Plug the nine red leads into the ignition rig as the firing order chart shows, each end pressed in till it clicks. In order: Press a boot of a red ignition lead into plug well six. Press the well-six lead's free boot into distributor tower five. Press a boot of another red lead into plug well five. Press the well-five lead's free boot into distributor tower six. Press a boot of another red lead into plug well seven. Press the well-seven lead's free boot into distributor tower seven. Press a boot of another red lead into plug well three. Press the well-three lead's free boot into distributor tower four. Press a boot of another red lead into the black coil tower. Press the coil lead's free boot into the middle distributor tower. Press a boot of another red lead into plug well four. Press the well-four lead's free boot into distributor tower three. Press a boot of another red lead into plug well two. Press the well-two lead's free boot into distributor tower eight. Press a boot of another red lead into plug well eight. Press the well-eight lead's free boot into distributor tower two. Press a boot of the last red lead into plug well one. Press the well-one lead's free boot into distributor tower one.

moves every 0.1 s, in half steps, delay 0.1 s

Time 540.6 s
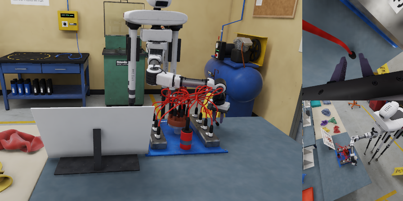C520 R601647566514597522416500555031e506587579

R502516502
R500506502
hold
hold
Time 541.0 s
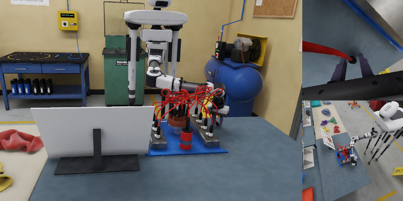C520 R601650566515596522416500555023e506589579

hold
R498494500
R492464507496496502500
R481432519492492505500e484454493
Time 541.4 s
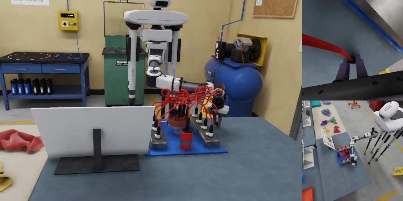C520 R601649566514596522416500554016e505587579

R455426547481480509500e464438494
R429440573469466516500e452434497
R411458586461458519500e446432504
R405466582459456517500e442430508
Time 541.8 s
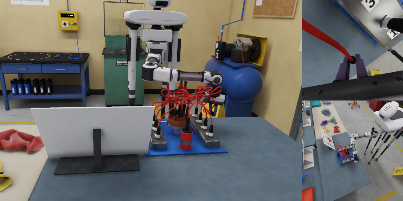C520 R590636577504600506408501539016e496574578

R402456557459452511500
R398450527460448509500
R403436484466448504500
R412430450472452502500e383444556
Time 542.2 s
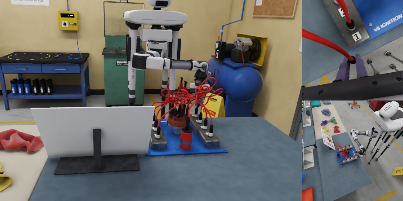C520 R572628587499598480400501509016e484563581

R423428423480456499500
R432430408484460499500
R439432400488464497500
R443436398488466497500e426500557
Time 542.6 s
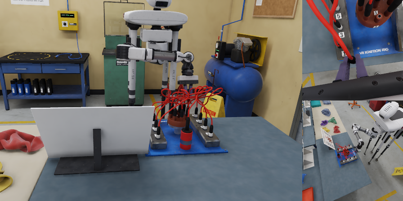C520 R556613574508594466403500477016e460555594

R443440396488464495500e435506554
R443450400484462493500
R453492425477462485500
R469536456473466482500
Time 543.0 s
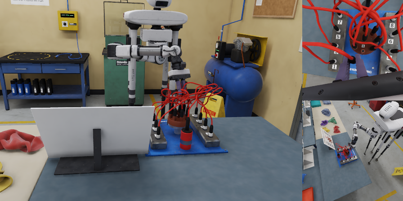C520 R544601553521590462412500452016e446557605

R485558483477478485500
R496554498487490493500
R502534504e495522508
R502514502e498504502
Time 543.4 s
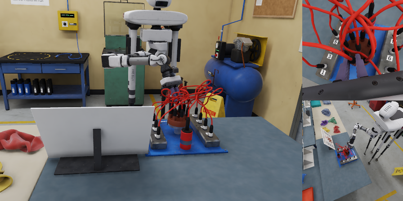C520 R539610547536581454422500438016e437573614

R500502500e500498500
Re500500500
hold
hold
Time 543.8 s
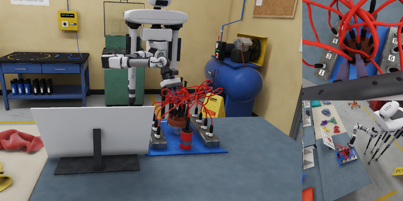C520 R539612547536581454422500438016e437574615

hold
hold
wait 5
R500512500498500498500
R500522498496500498500
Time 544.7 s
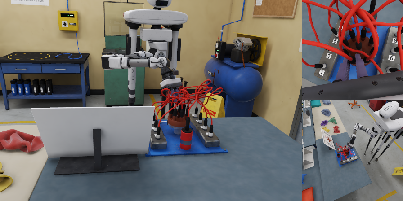C520 R539611547536581454422500438016e437574615

R502522498
R502516500
R500514502
R500512500
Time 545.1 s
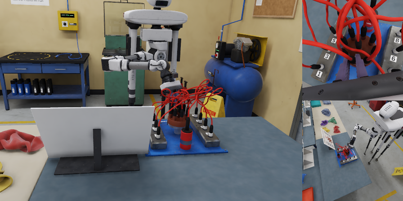C520 R539616547537580452422499438016e437577615

R500508500
hold
hold
R500510500
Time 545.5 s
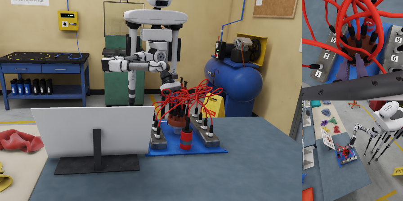C520 R539617547537579452422499438016e437578616

R500516498e498500500
R502526498
R502530496
R504528496
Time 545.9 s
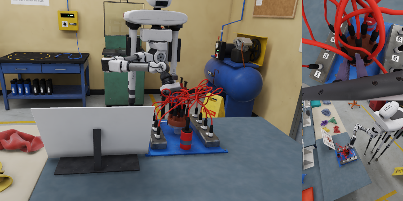C520 R539619547537579452422499438016e437579616

R502518496
R500510498
R500500500
R500498500
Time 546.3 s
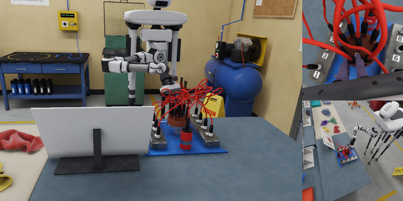C520 R539619547537579452422499438016e437579616

hold
hold
R500498500500500500510
R500498500500500500509
hold
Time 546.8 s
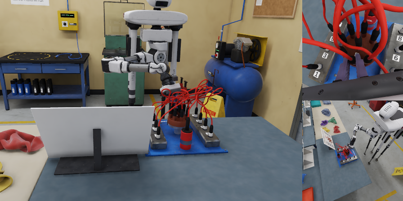C520 R539619547537580452422499438016e437579616

hold
hold
hold
R494490506
